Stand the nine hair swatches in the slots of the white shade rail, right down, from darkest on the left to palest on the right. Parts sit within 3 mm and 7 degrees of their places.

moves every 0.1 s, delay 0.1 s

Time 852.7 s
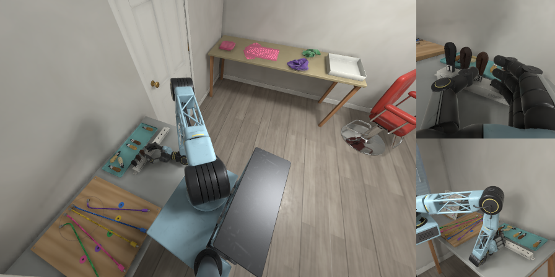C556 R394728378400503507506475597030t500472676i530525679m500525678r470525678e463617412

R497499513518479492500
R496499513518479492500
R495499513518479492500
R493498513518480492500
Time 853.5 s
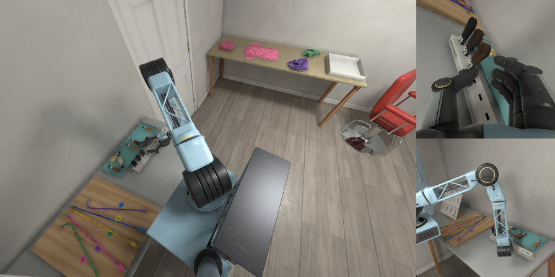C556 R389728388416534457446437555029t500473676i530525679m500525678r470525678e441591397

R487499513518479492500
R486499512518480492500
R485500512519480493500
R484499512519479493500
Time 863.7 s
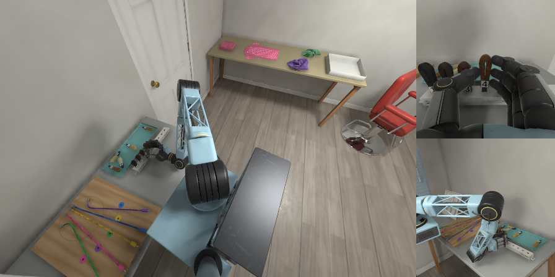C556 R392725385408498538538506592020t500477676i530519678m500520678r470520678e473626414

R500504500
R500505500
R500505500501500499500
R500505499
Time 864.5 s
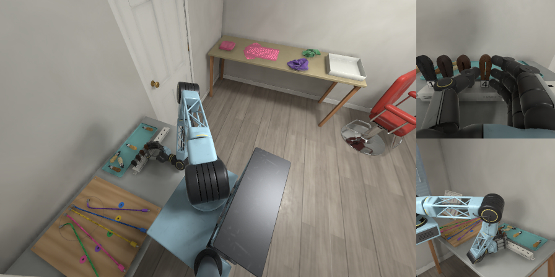C556 R392729385407498538538504593021t500476676i530519678m500520678r470520678e472630414

R500500500
hold
hold
hold
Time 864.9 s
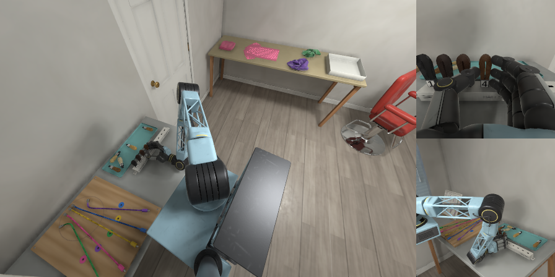C556 R392729385407498538538504592021t500476676i530519678m500520678r470520678e472630414

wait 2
Rt500504498r500498499
Rt500502500i500499500m500499500r500499500
Rt500499500i500501500m500501500r500501500
hold
Rt500499500i500501500m500501500r500501500
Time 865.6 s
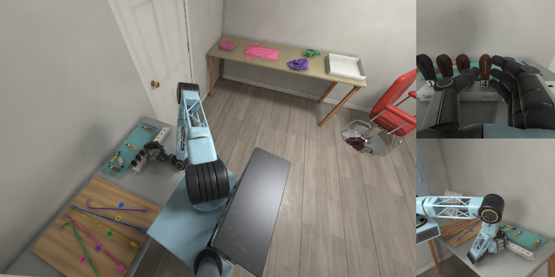C556 R392729385407498538538504592023t500475676i530520678m500521678r470520678e472630414

Rt500499500i500501500m500501500r500501500
Rt500497500i500503500m500503500r500503500
hold
R500499500m500502500
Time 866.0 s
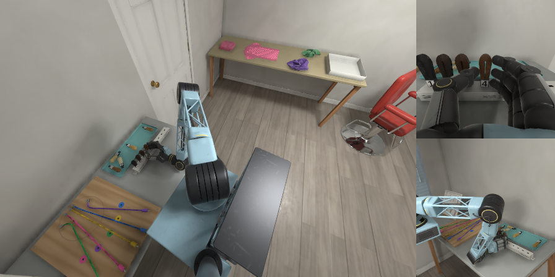C556 R392729385408498538538504592027t500474676i530523678m500523678r470523678e472630414

hold
hold
R501500500
R503500500t500498500
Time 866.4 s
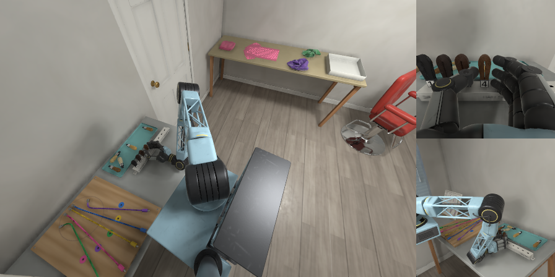C556 R393729385407498538538504592028t500473676i530523678m500524678r470523678e472630414

R505499499t500499500
R507498498i500501500r500501500
R511494495503497498500t500501500
R515490493506494496500m500501500
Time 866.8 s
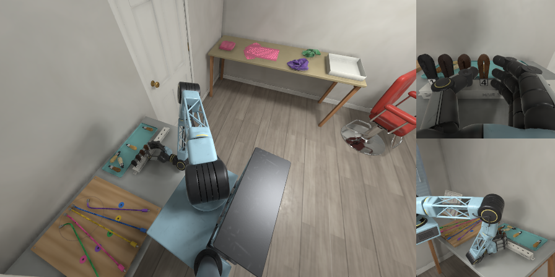C556 R397727383406499535535500594029t500472676i530524678m500524678r470524678e473628414

R514484490511489494500i500501500r500501500
R511479488515484492500t500502500i500499500m500500501r500499500
R505477488517481491500i500499500m500499500
R500478489518480490500m500499500r500499500
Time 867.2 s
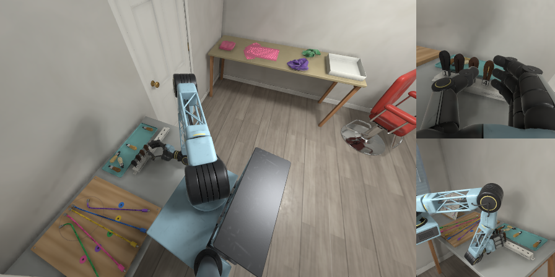C556 R400719378401505514512477597027t500474676i530524678m500524678r470524678e467611412

R495480490518480490500
R491481490517480490500
R489483491517480490500
R487484491517480490500
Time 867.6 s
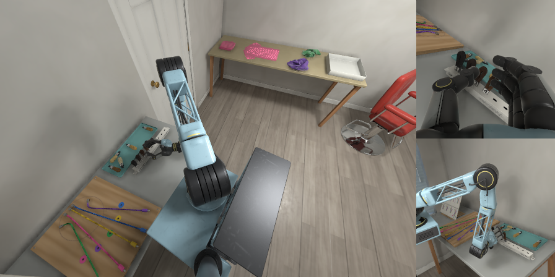C556 R397711373403520488480453586027t500474676i530523678m500524678r470523678e455587403

R485486491517479490500i500501500
R483487491517479490500
R481489491516479490500
R480491491516479490500
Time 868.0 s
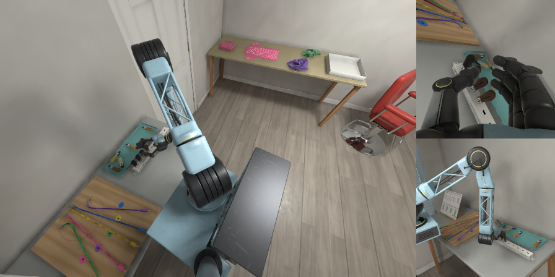C556 R390707369414538467450440562026t500474676i530524678m500524678r470523678e444568388

R478493492516479491500
R478494492516479491500
R476495492516479491500
R475497491516479491500
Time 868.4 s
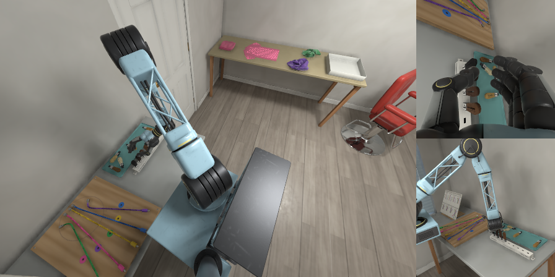C556 R382705366430555455430436532026t500474676i530524678m500524678r470523678e433555371

R474500490516479492500
R474502491517479492500
R473503492517479493500
R471505491516479493500
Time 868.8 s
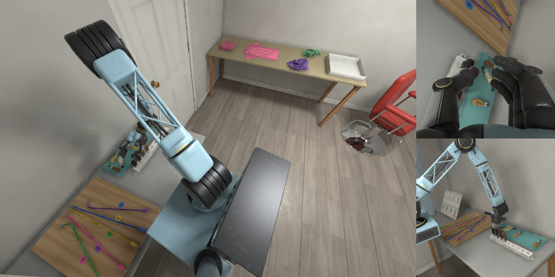C556 R371706362451573452419441493026t500474676i530524678m500524678r470523678e423549355

R471508491516479493500
R470509491517479493500
R471512491517479494500
R470514490517479494500
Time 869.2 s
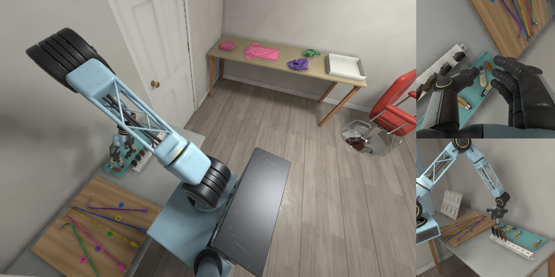C556 R358711358476589460424457450026t500474676i530524678m500524678r470523678e411550339

R470517491517479494500
R469519490517479495500
R470523491518479495500
R470526492518479496500
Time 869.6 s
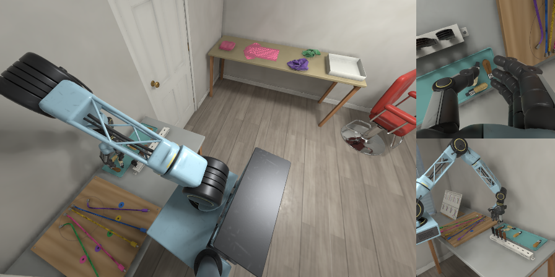C556 R345720355492597479443478421026t500474676i530524678m500524678r470523678e398558321

R473528492517481496500
R478528493515484497500
R484525495511488498500
R490521497508492499500
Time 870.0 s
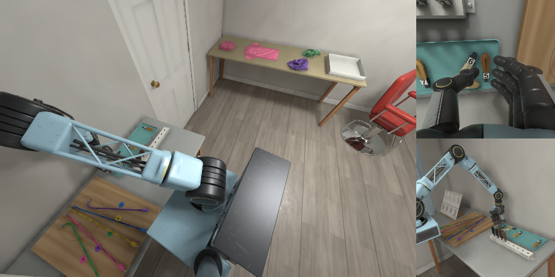C556 R336730353499600496461496408026t500474676i530524678m500524678r470523678e388570305

R495517499505496499500
R498511499
R500506500
R501502501
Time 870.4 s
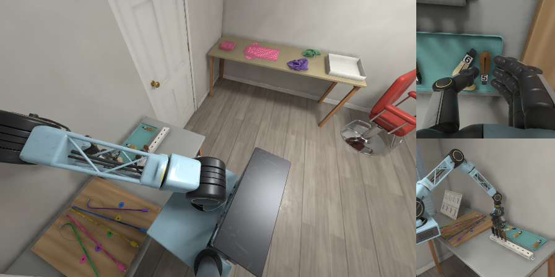C556 R335735352500600499463499407026t500474676i530524678m500524678r470523678e385575301

hold
hold
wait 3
R500503500
R500507500
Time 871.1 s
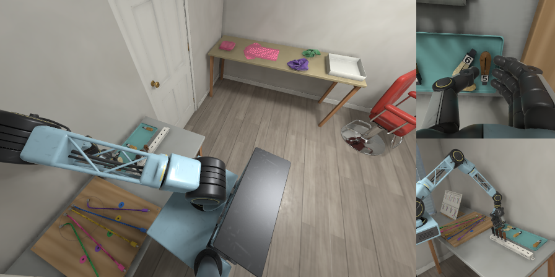C556 R335735353500600499463499407026t500474676i530524678m500524678r470523678e385575302

R500510500e498506505
R500511500
R500510500
R500508500
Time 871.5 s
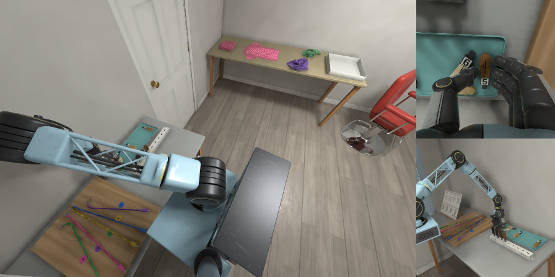C556 R335740352500600499463499407026t500474676i530524678m500524678r470523678e384578303

R500506500
R501504500
Rt500499500
Rt500503500i500497500m500497500r500496500
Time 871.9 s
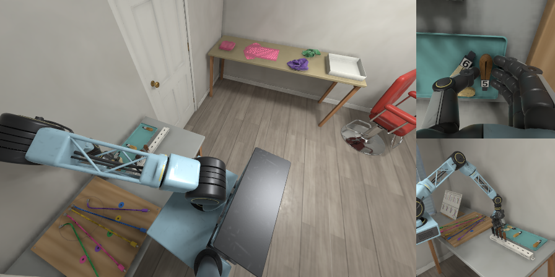C556 R335740353500600500463500407025t500475676i530524678m500524678r470523678e384579303

Rt500504500i500495500m500495500r500495500
hold
R500504500t500505500i500495500m500495500r500494500
Rt500499500i500499500m500501500r500494500
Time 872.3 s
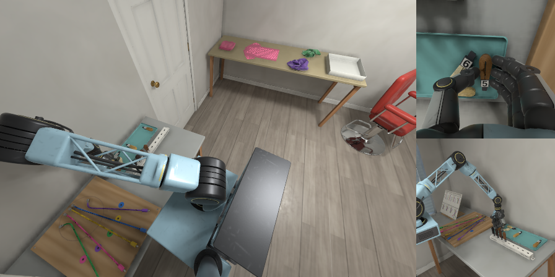C556 R335740353499600500463500407021t500476676i530520678m500521678r470520679e384579303

Rt500502499i500499499m500498499r500498499
Rt500506498i500498499m500497499r500498499
hold
Rr500498499
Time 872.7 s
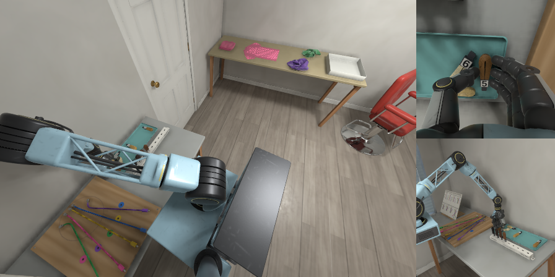C556 R335740353499600500463500407021t500476676i530520678m500520678r470520678e383579303

R500504499
Rr500497499
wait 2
R501498500
R502491502499501500500
R504482505496505501500
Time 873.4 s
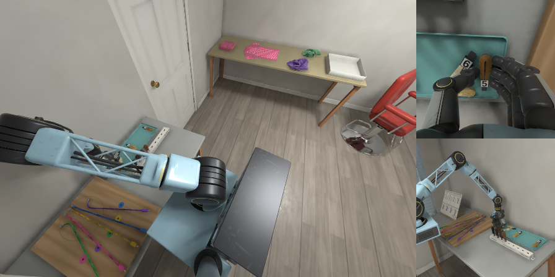C556 R335740353500600500463500407020t500476676i530520678m500520678r470519678e384578303

R508476508491509501500
R514472514487514501500e516478539
R518470518483518501500
R521471521481521501500
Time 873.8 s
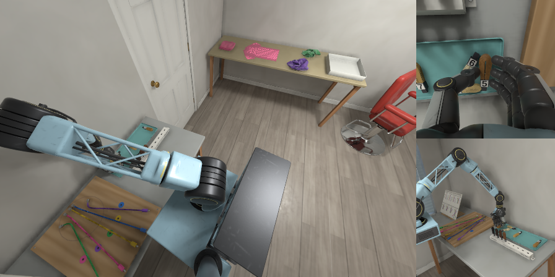C556 R340728358496599483446484417020t500477676i530520678m500520678r470519678e391569316

R523474521481522501500
R523478520482522502500
R523480520482522503500
R524482520483522503500
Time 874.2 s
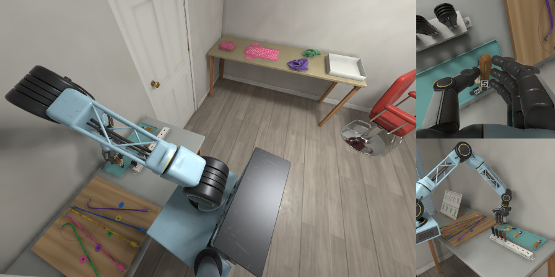C556 R348719365487592464426467441020t500477676i530520678m500520678r470519678e400563335

R524484520483523503500e528492544
R523487518483523504500
R524488518484523505500
R523490517484523506500
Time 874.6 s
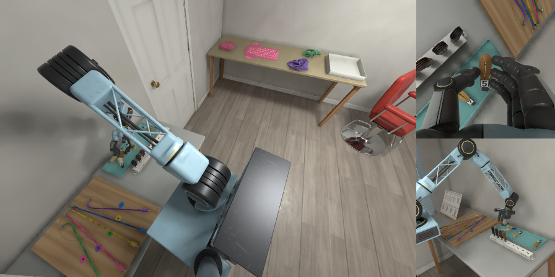C556 R359712373465579450414451483020t500477676i530520678m500520678r470519678e411560352

R523491516484523506500
R523494516485523506500
R522495515485523507500
R521496513485522508500
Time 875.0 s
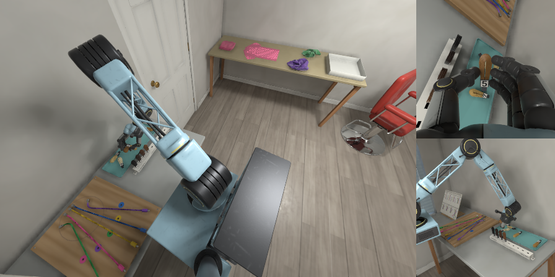C556 R367709379444566450418445519020t500477676i530520678m500520678r470519678e423560367

R522497513485522508500
R521498513485522509500
R521500512486522509500
R520501511486522509500
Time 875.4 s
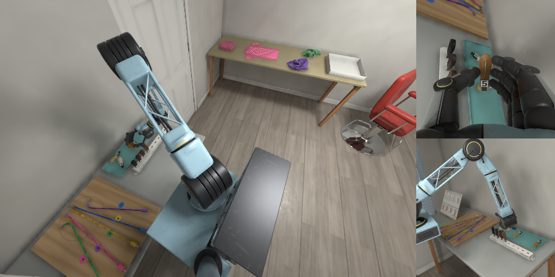C556 R375707385422548460437445555020t500477676i530520678m500520678r470519678e435565380

R519502510485522510500
R518503509485522510500
R518504509485521510500
R518506508485521511500
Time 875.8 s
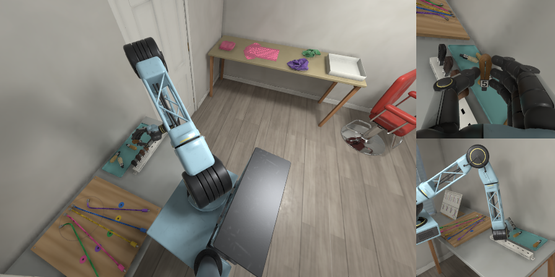C556 R384708391406528482471455584020t500477676i530520678m500520678r470519678e446574393

R517507507485521511500
R516508507484521511500
R516509505484520511500
R515512504484520511500
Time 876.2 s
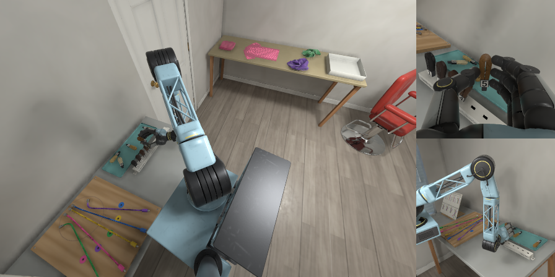C556 R390710394401513504501472596020t500477676i530520678m500520678r470519678e457588404

R514514504485519511500
R511515503486518511500
R509515501487515509500
R506515499490511507500i500497499m500496498r500498499
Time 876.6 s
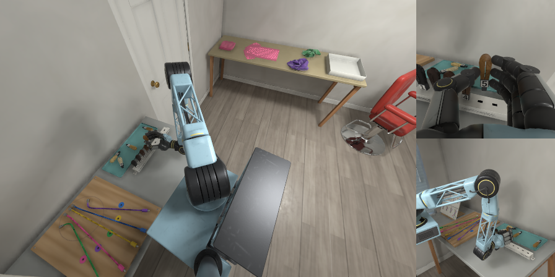C556 R396717396405501532532498595020t500477676i530520678m500520678r470519678e468607412

R503514498493508505500
R501512498496505503500
R500509498
hold
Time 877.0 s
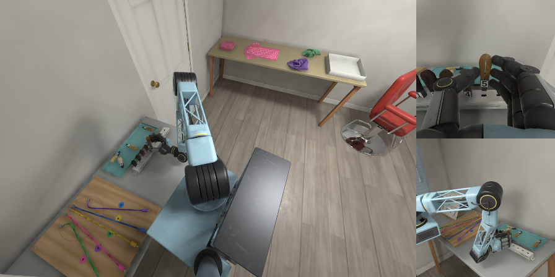C556 R397722396408499539539507592020t500476676i530520678m500520678r470519678e470616413

R499501499
hold
hold
hold
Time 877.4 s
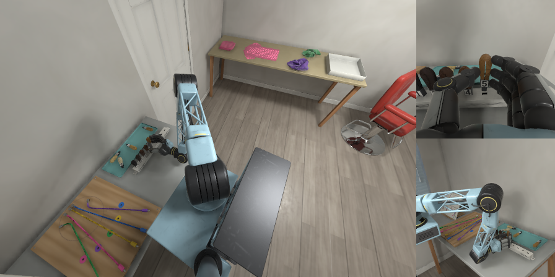C556 R396722395408499539539507592020t500476676i530520678m500520678r470519678e470617413

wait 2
R500501500501499500500
R501503500501498501500
R501505500501497501500
R501506500501498501500
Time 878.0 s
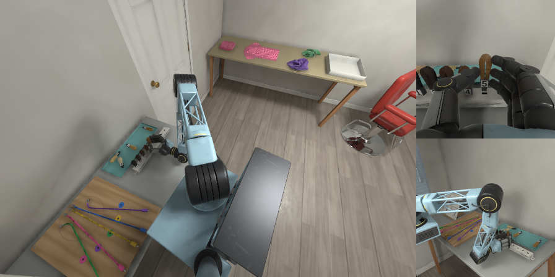C556 R397723395407498537537506593020t500476676i530520678m500520678r470519678e470618413

R500505500
R500504500
R500503500
R500503500
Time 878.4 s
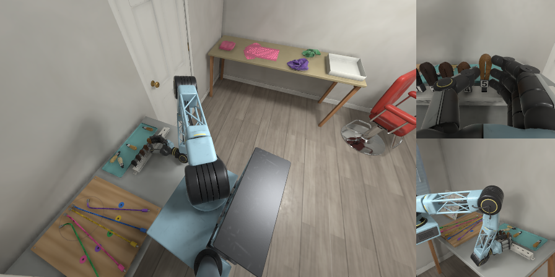C556 R397725395407497536536506593020t500476676i530520678m500520678r470519678e470620414

R500503500501500499500
R500503500
R500504499
R500505499
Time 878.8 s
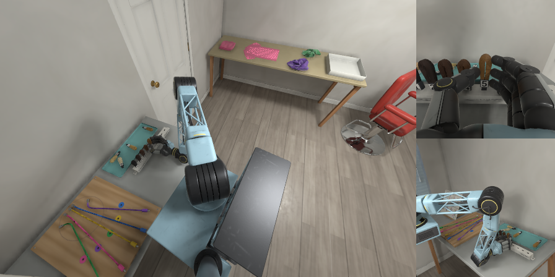C556 R397726395407498536536504593020t500476676i530520678m500520678r470519678e469621414

R500505500501500500500
R500505500
R499505499t500506498m500497499r500499500
R499504499501500499500
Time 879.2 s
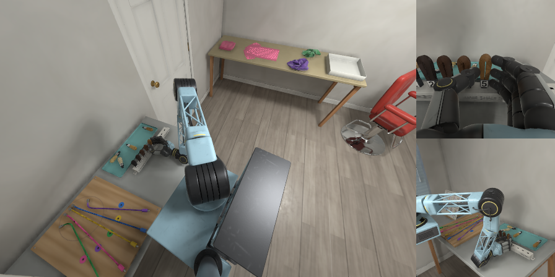C556 R396729395407497536536504593020t500476676i530520678m500520678r470519678e469624413

hold
hold
hold
R500500500t500503499i500499500m500498500r500499500
R500499500t500501500i500499500m500499500r500499500
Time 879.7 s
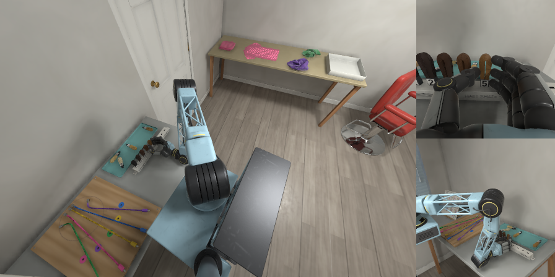C556 R396729395407498536536503593020t500476676i530520678m500520678r470520678e468624413

R501499501t500499500i500501500m500501500r500501500
R503499501
R505499500501499500500t500499500i500501500m500501500r500502500
R507499499502498500500t500499500i500502500m500502500r500502500
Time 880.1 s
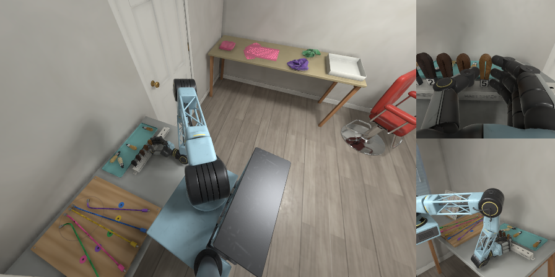C556 R397729395407498536536502593023t500475676i530521678m500521678r470520678e469623414

R508499500505495498500t500497500i500503500m500503500r500503500
R508499502508491496500t500498500i500503500m500503500r500504500
R506499505513485495500
R506498509517481494500r500501500
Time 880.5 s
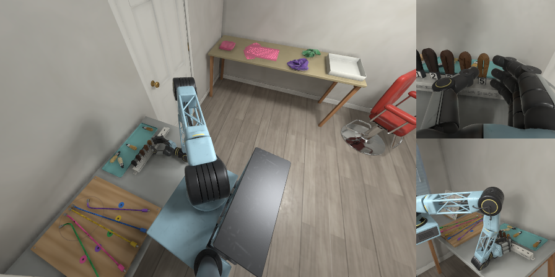C556 R401728396403499523523489597028t500473676i530524678m500524678r470524678e466619413

R504498512519480493500e476475491
R501498513519480493500
R499499513519480493500
R498499514519479492500
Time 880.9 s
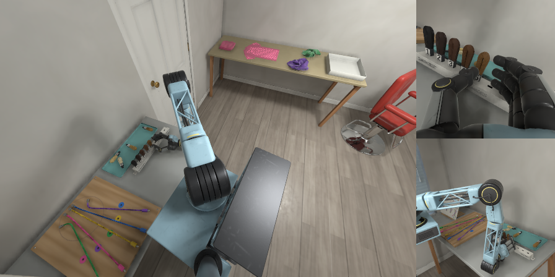C556 R402728400400505497496464593028t500473676i530524678m500524678r470524678e457609409

R497499514519479492500
R495498514519480493500
R494498515519480493500
R493498515519480492500
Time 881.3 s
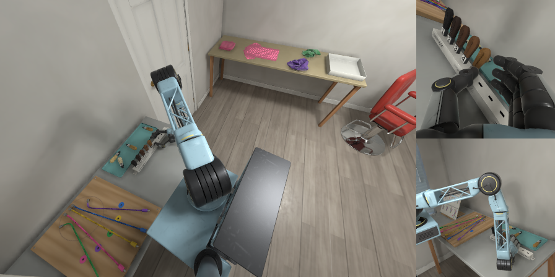C556 R401728405406520471465442574028t500473676i530524678m500524678r470524678e447601403

R492499515519480492500
R491498515519480493500
R491499516519479493500
R489498516519479493500
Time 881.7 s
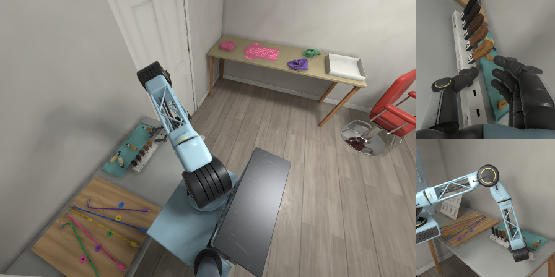C556 R397728412424542451438430536028t500473676i530524678m500524678r470524678e436596396

R488499516519480493500
R488499516520480493500
R488499516520480493500
R486499516519480493500
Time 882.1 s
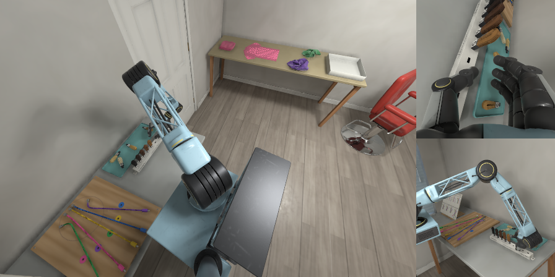C556 R393728419442561446427431500028t500473676i530524678m500524678r470524678e425592387

R485500516519480493500
R485500517520479493500
R484500517520479493500
R483501517520480493500
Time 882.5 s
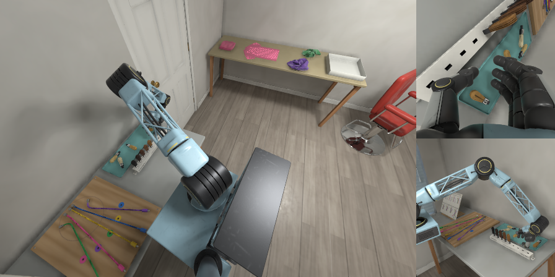C556 R387728427468582453429446454028t500473676i530524678m500524678r470524678e414591377

R483503517520480493500
R483503517520480493500
R482504517520480494500
R482505517520480494500
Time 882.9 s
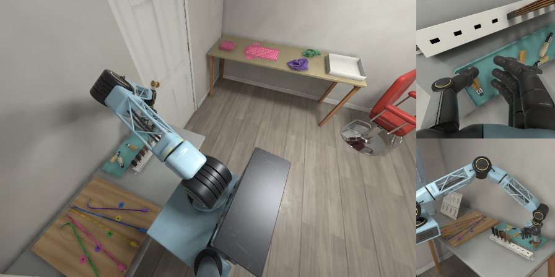C556 R380729436487595473444470423028t500473676i530524678m500524678r470524678e404592365

R484506516519482494500
R486507513517485495500
R490508510513488496500
R493508507510491497500
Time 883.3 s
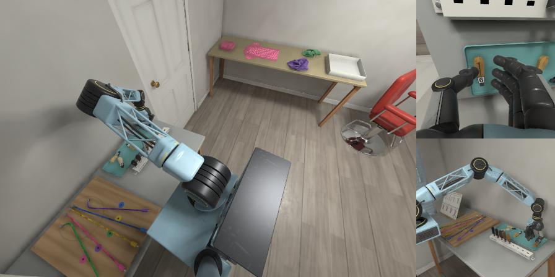C556 R374731442497600492461492408028t500473676i530524678m500524678r470524678e396595356

R496508504506495498500
R498507502503498499500
hold
R500502500
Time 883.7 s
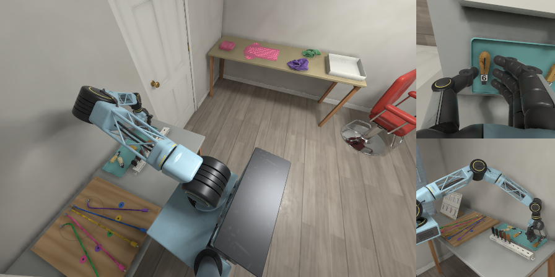C556 R372734444500600499468499405028t500473676i530524678m500524678r470524678e394597354

hold
hold
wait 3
R500504499t500501500
R500508499500499500500
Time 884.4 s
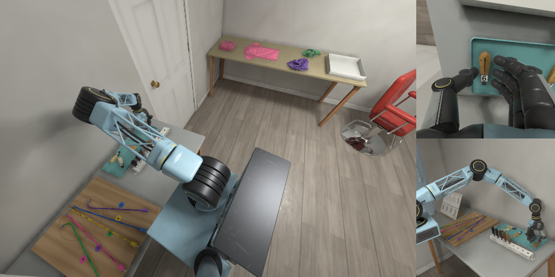C556 R372735443500600499468499405028t500473676i530524678m500524678r470524678e394597354

R500510499
R500510500
R500507500
R500503500t500502500i500498500m500499500r500498500
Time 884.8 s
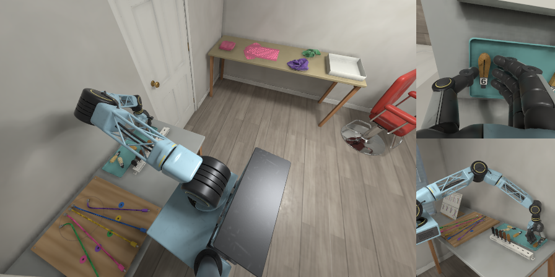C556 R372739443500600499469499405027t500474676i530524678m500524678r470524678e394600354

R500500498t500501500i500499500m500500501r500499500
R500500497t500504499i500498500m500498500r500498500
R499500497t500506498i500497499m500497499r500497499
Rt500506498i500497499
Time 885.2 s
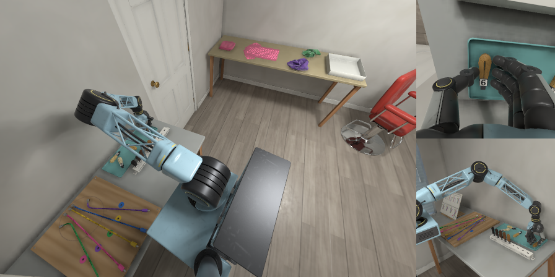C556 R372739443500600499469499405025t500476676i530523678m500524678r470523678e393600354

R500501500t500503499i500498499r500499499
Rt500498500i500501500m500501500r500502500
R500502501t500495502i500503501m500502501r500503501
R500503501t500494502
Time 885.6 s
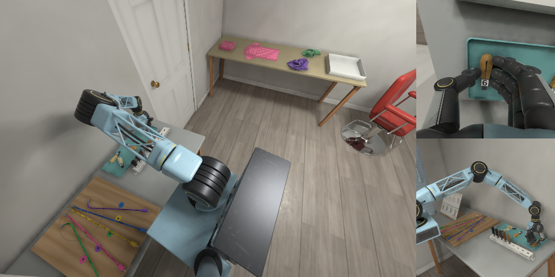C556 R372740442500600499469499405021t500478675i530522678m500522677r470522677e393600354

R501505501t500496501
R501505500i500501500m500501500
hold
Rt500497501r500501500
